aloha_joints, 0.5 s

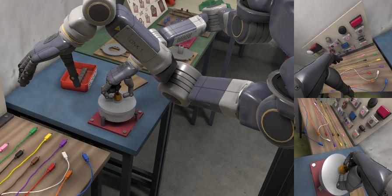R joints 73 70 -105 109 49 -50 28, 465 -231 90, -1 -1 -100, 95 33 -1, 19, tips 16 23 106, 17 70 108, 6 44 74, -10 40 66, -21 39 60. L joints -44 75 40 81 -48 -98 -13, 589 65 337, 0 0 -100, -100 0 0, 96, tips 15 12 123, 21 -106 124, 4 -106 125, -13 -107 122, -28 -104 102. Torso joints 622. Base. Camera 351 742 803, 1 -81 -58, -99 -8 9
[-0.760, 1.310, 0.694, 1.408, -0.844, -1.708, -0.220, 1.00, 0.015, 0.012, 0.123, 0.021, -0.106, 0.124, 0.004, -0.106, 0.125, -0.013, -0.107, 0.122, -0.028, -0.104, 0.102, 1.267, 1.223, -1.829, 1.904, 0.860, -0.872, 0.494, 0.20, 0.016, 0.023, 0.106, 0.017, 0.070, 0.108, 0.006, 0.044, 0.074, -0.010, 0.040, 0.066, -0.021, 0.039, 0.060, 0.622, 0.000, 0.000, 0.000]

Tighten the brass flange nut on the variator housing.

[-0.758, 1.314, 0.693, 1.406, -0.846, -1.710, -0.221, 1.00, 0.015, 0.012, 0.123, 0.021, -0.106, 0.124, 0.004, -0.106, 0.125, -0.013, -0.107, 0.122, -0.028, -0.104, 0.102, 1.206, 1.304, -1.770, 1.638, 1.697, -0.864, -0.724, 0.19, 0.016, 0.023, 0.106, 0.017, 0.070, 0.108, 0.006, 0.044, 0.074, -0.010, 0.040, 0.066, -0.021, 0.039, 0.060, 0.621, 0.000, 0.000, 0.000]
